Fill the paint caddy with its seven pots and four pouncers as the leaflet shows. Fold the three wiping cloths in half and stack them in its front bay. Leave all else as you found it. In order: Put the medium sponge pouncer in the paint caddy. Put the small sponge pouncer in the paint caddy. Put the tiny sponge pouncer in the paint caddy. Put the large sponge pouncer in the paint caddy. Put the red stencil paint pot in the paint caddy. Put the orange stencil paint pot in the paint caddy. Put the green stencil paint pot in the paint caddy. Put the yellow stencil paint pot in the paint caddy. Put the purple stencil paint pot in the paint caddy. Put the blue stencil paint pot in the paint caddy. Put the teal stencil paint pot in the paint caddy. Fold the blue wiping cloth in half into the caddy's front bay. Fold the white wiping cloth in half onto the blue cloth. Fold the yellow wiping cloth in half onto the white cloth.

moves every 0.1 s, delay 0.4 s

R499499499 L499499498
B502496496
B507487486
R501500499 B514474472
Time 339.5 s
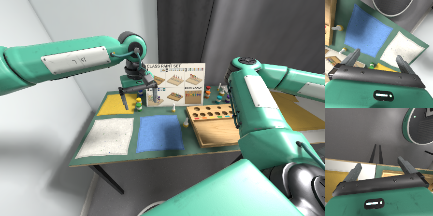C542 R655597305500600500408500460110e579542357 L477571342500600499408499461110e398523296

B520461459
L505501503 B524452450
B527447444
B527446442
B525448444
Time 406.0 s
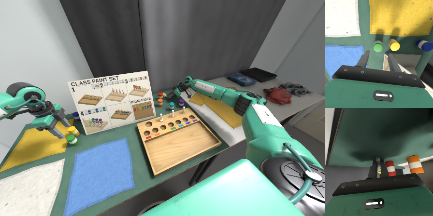C542 R511628435431570518475500403009e601577348 L383606332501600500478500597056e347551246

hold
hold
R500499499500500500504
hold
hold
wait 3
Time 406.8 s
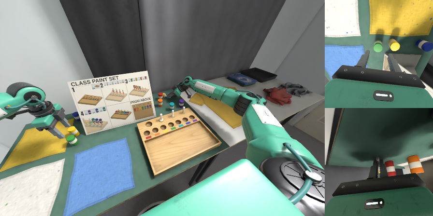C542 R511628435431570518475500403011e600577348 L383606332501600500478500597056e347551246

R500498499500500500497
R500498499500500500509
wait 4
R501497499
R503493500
R506487501
R508483502
R509480502
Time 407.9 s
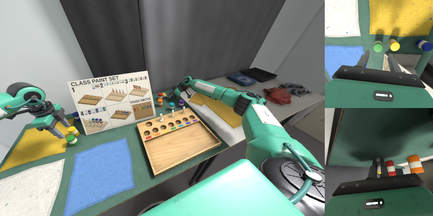C542 R511628435431570518475499403011e600577348 L383606332501600500478500597056e347551246

R508477502
R507475502
R506477501
R506478501
R505479501
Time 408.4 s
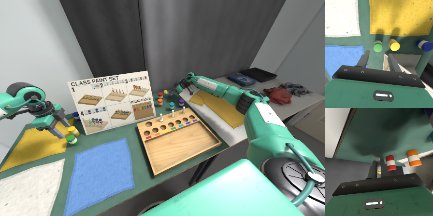C542 R515620437431570518475500403011e602574348 L383606332501600500478500597056e347551246

R504485500
R503490500
R501495499
R500497499
hold
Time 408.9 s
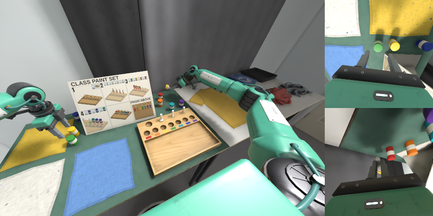C542 R518609438431570518475500403011e604570348 L383606332501600500478500597056e347551246

hold
R500499499502499500500
R500499499503498500500
R501498499505495499500
R501497499508493498500
R501497500511491498500
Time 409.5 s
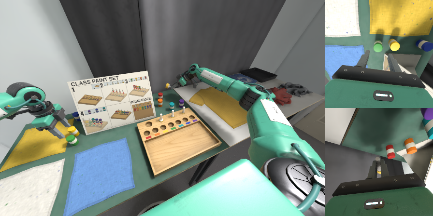C542 R518608438431570518475500403011e604569348 L383606332501600500478500597056e347551246

R502497500513489498500
R502497500514488497500
R501497499514488497500
R501497499514488497500
R502497499514488498500
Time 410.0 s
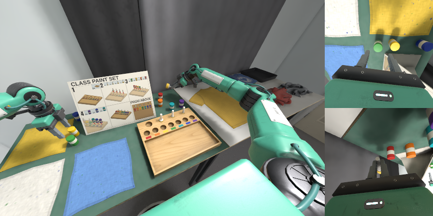C542 R519608439430569519489516402011e605570347 L383606332501600500478500597056e347551246

R502497499514487498500
R502497499515487497500
R501496500515488497500
R501497499514488497500
R501498499514488498500
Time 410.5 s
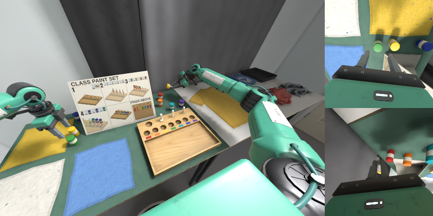C542 R520607439429567521512540409011e606571346 L383606332501600500478500597056e347551246

R502498499514488498500
R502498499514487497500
R501497499514488497500
R501497499515488497500
R501498499515488497500
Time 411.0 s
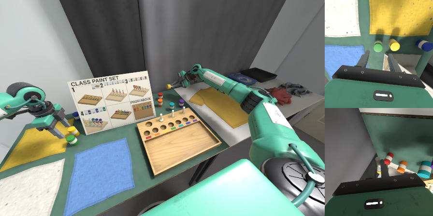C542 R520606439427565522533561428011e607573345 L383606332501600500478500597056e347551246

R501498499514487498500
R501498499514487498500
R501498499514488497500
R501498499514488497500
R501498499515488497500
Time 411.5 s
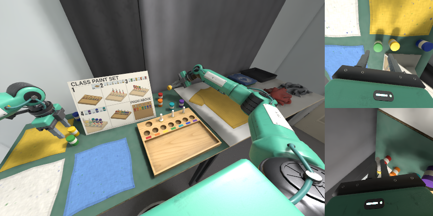C542 R521605439425563522550574455011e607575345 L383606332501600500478500597056e347551246

R501499499515489497500
R502499499515489497500
R502499499515489497500
R501500499515489497500
R501500499516489497500
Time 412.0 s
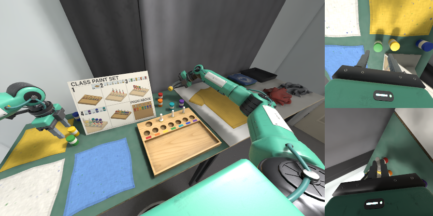C542 R521605439424561521560579488011e607577345 L383606332501600500478500597056e347551246

R501500499516489498500
R501500499515489498500
R500501499515490497500
R500501499516490497500
R501501498516489497500
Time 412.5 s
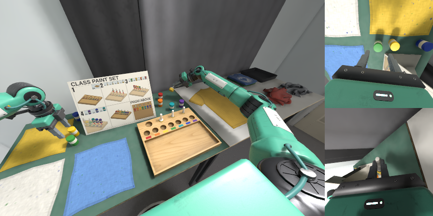C542 R522606439422559523563574523011e608579344 L383606332501600500478500597056e347551246

R501501498515489497500
R500502499515489497500
R500502499515489497500
R500502499515489497500
R500502498516490497500
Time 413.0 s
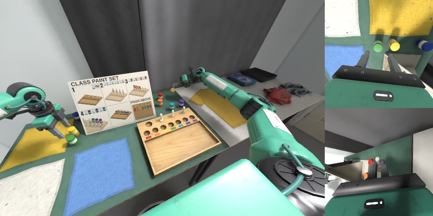C542 R523607439421557523559560554011e608581343 L383606332501600500478500597056e347551246

R500502498516490497500
R500502498515489497500
R500503499515489497500
R500505499516489497500
R501509499515490497500
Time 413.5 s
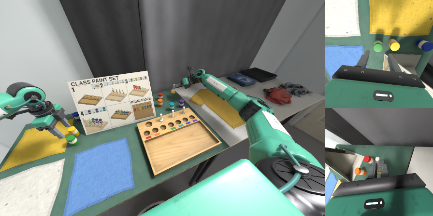C542 R523609439419554524549538578011e608584342 L383606332501600500478500597056e347551246

R500515498515491497500
R500516498513492498500
R500513499511493498500
R500508499507495499500
R500505499504497499500
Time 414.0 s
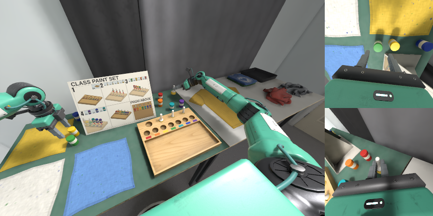C542 R523614439418553523534512593011e607588341 L383606332501600500478500597056e347551246

hold
R500499499501500500500
hold
hold
hold
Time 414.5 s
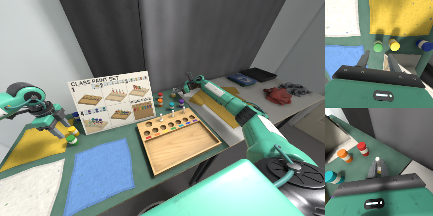C542 R523618439417552522526500597011e605591341 L383606332501600500478500597056e347551246

R500499499
R500500499
R500501498
R500502498
R500502499
R500503499
R499502499
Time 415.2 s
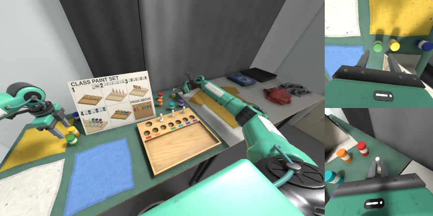C542 R523619439417551522526500597011e606591341 L383606332501600500478500597056e347551246

hold
R500500499
hold
hold
hold
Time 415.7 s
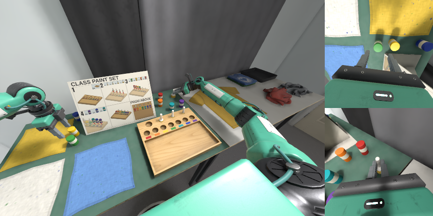C542 R523620439417551522526500597011e605592341 L383606332501600500478500597056e347551246

hold
R500500499500500499529
hold
R500500499500500500500
R500498499
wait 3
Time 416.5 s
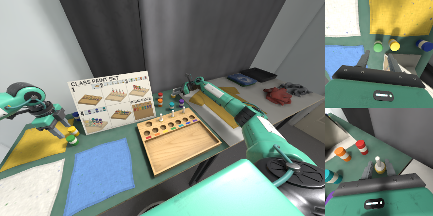C542 R523621439417552522526500597040e605592341 L383606332501600500478500597056e347551246

R500498499500500498500
R500498499499500495500
R499497499497500490500
R498497498496500485500
R498495498496500483500
R499496499495500482500
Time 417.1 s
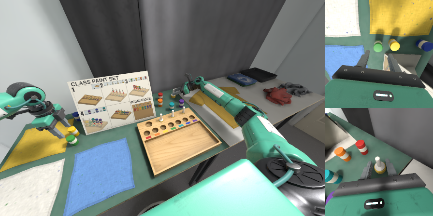C542 R523621439419554522526500597040e605590341 L383606332501600500478500597056e347551246

R500497499495500481500
R500498499495500481497
R500499499495500481496
R501499499495500481500
R500499498495500481500
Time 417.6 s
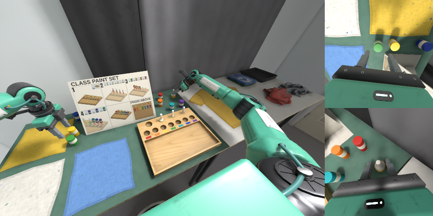C542 R522619439439577516526500597040e600581347 L383606332501600500478500597056e347551246

R501500498495500481500
R501500499496500481500
R501499499496500482497
R501499498495500482500
R501499498496501484500
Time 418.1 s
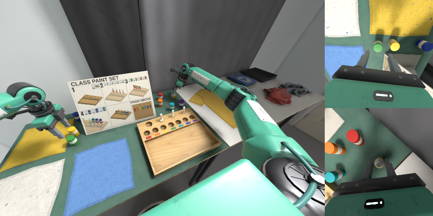C542 R523620439468594508526500597036e588572354 L383606332501600500478500597056e347551246

R501499498497500488500
R502499498498500492500
R501498498499500496500
R501499499
hold
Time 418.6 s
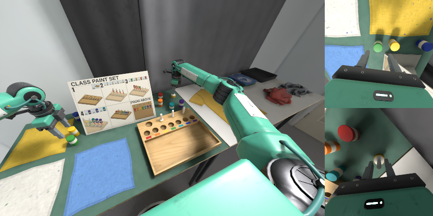C542 R523620439496600501526500597033e575567358 L384606332501600500478500597056e348551246

hold
hold
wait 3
R501500499
hold
hold
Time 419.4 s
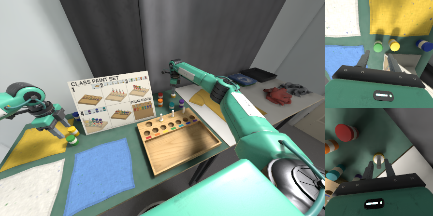C542 R523620439500600500526500597033e572566359 L383606332501600500478500597056e348551246

hold
R501500499500500500497
R501502499
R501502499500500500497
hold
R501499499500500500497
hold
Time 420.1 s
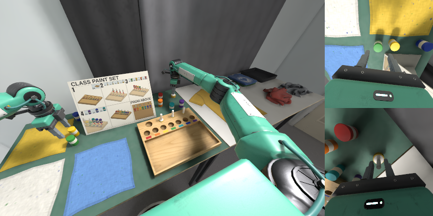C542 R524620439500600500526500597030e572566359 L384606332501600500478500597056e348551246

R500499498500500500497
hold
R500499499501500500497
hold
R501499499500500500497
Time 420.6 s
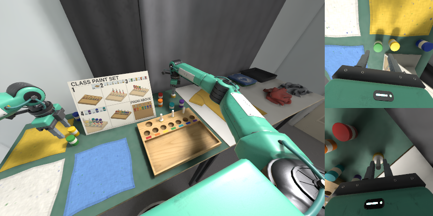C542 R524621439500600500526500597021e572567359 L384606332501600500478500597056e348551246

hold
R500498498500500500497
hold
R501499499500500500497
hold
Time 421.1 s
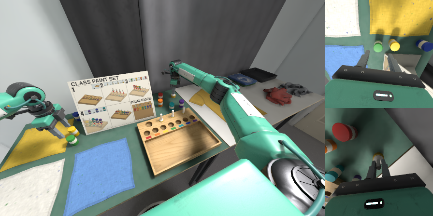C542 R524621439500600500526500597015e572567359 L384606332501600500478500597056e348551246

hold
R500499498500500500496
R500499498500500500490
hold
hold
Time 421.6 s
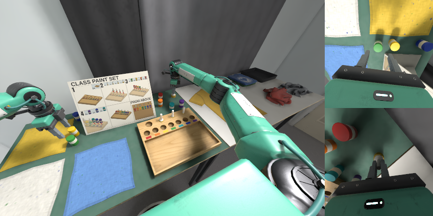C542 R524621439500600500526500597011e572567359 L384606332501600500478500597056e348551246

R500499499500500500503
hold
hold
R501497498
R501494498
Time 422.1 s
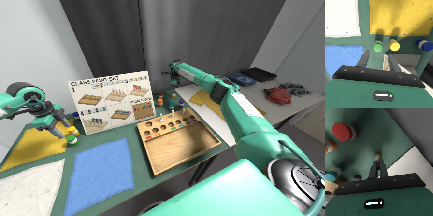C542 R524621439500600500526500597011e572567359 L383606332501600500478500597056e348551246

R500489499
R500485499
R500483499500500500497
R501483499500500500509
R500487498500500500490
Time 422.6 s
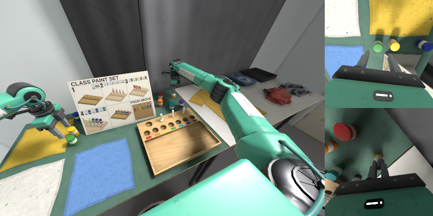C542 R524619439500600500526500597011e572566359 L383606332501600500478500597056e348551246

R500493498
R500496499
hold
R501498499500500500503
hold
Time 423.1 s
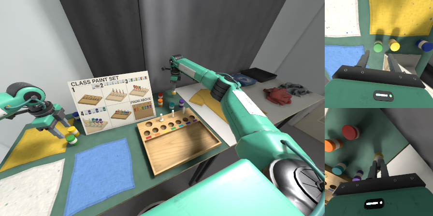C542 R524612439500600500526500597009e572563359 L384606332501600500478500597056e348551246

hold
hold
hold
hold
hold
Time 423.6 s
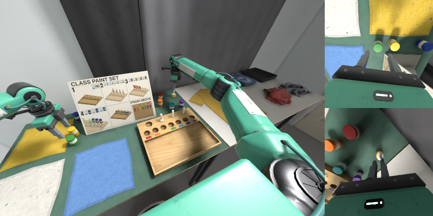C542 R524612439500600500526500597011e572562359 L384606332501600500478500597056e348551246

hold
hold
hold
hold
hold
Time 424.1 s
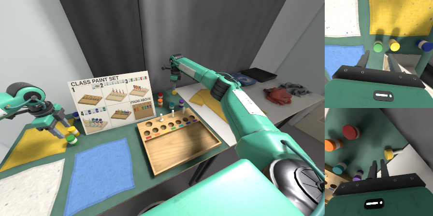C542 R524612439500600500526500597011e572562359 L384606332501600500478500597056e348551246

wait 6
R500500499501498500500
R501500501501495499503
R502500503501490499500
R503500504500486498500
R503501505501483498500
R503501506501481497504
R504501506501481497500
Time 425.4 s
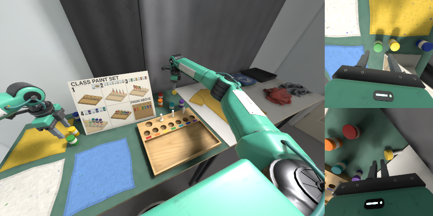C542 R524612440501600501521499598014e571562359 L383606332501600500478500597056e348551246

R503501506501481497500
R503501506501481498500
R503501506501481498504
R504501506501482497500
R504501506502481497500
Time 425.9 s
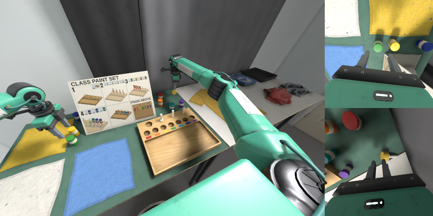C542 R525613443505600502489498599018e568561360 L384606332501600500478500597056e348551246

R503501506502481497500
R503501506501481498505
R502501505501482498500
R503501505501482497500
R503502504501481497500
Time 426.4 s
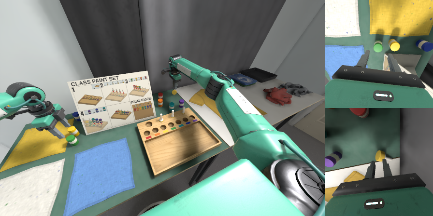C542 R527614447508599507456497590022e565561360 L384606332501600500478500597056e348551246

R502502504501481498503
R503503504502481498500
R502504506502481498500
R502506506502481498500
R501507505502482499500
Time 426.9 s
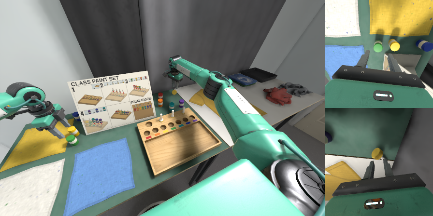C542 R528616451509599511428499569030e564561360 L384606332501600500478500597056e348551246

R502507504501482499500
R501506503501484499500
R500504501501488500500
R500502500501493500500
R500500499501496500500
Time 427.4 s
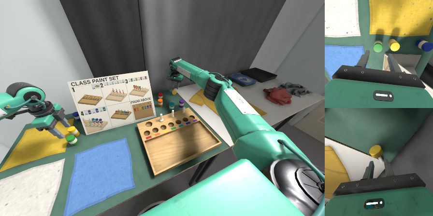C542 R529619454507598517409500541030e564563360 L384606332501600500478500597056e348551246

R500499498
hold
hold
hold
R500501499
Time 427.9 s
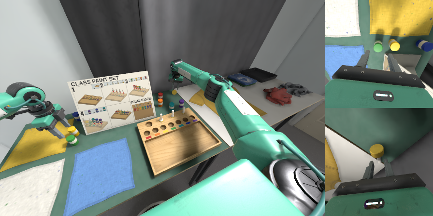C542 R529621456505598519403500525030e565564360 L384606332501600500478500597056e348551246

R500504500500500500497
R501509501
R502512502500501500495
R502514502
R501513501500500500497
R501510500
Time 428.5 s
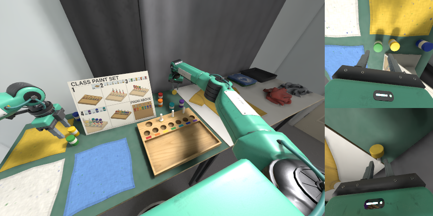C542 R529623456505598519403500526027e564565360 L383606332501600500478500597056e348551246

R502506499
hold
hold
hold
hold
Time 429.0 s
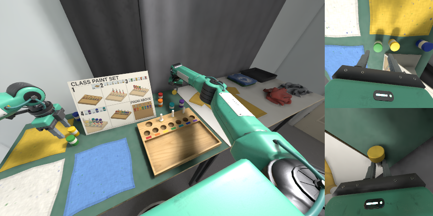C542 R529629458505598518403500526019e560567360 L384606332501600500478500597056e348551246

hold
hold
hold
R500498498500500500490
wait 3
R501499497500500500497
hold
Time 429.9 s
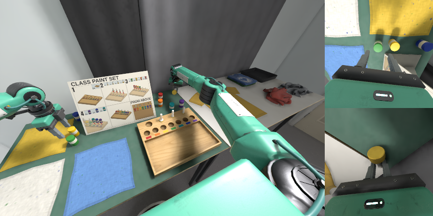C542 R529630458505598518403500526012e559567360 L384606332501600500478500597056e348551246

hold
R501498498500500500496
R500498498500500500509
hold
hold
R501499498
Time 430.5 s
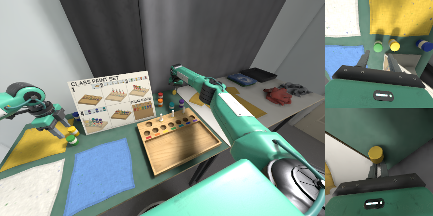C542 R529630458505598518403500526009e559567360 L384606332501600500478500597056e348551246

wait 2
R500498497
R500496497
R500494496
R500492494
R500492493
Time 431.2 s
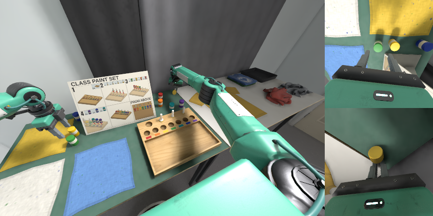C542 R529630458505598518403500526010e559567360 L384606332501600500478500597056e348551246

R499493493
R498495494
R499496495
hold
hold
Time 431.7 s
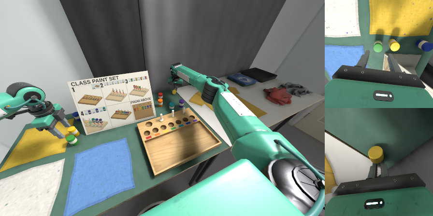C542 R529627456505598518403500526010e563566360 L384606332501600500478500597056e348551246

hold
hold
hold
hold
hold
